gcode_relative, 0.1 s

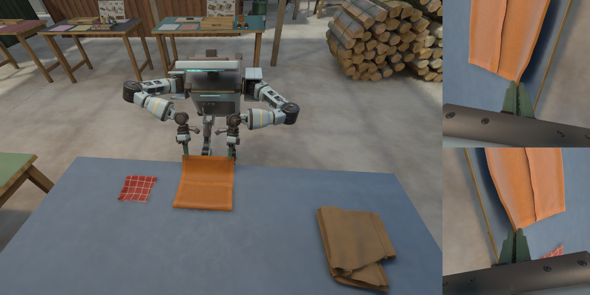R 541 -127 888, 56 11 -82, 83 1 56, 3. L 543 121 885, 57 -9 -82, -82 1 -57, 3. Base. Camera 1287 168 1736, -69 -9 -72, -9 100 -4

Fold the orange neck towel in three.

T1 G91 G1 X7.8 Y-0.3 Z7.2 A0.1 B2.6 C0.1 S4.2
T2 G91 G1 X7.8 Y0.2 Z7.2 A0.0 B2.6 C0.2 S0.0
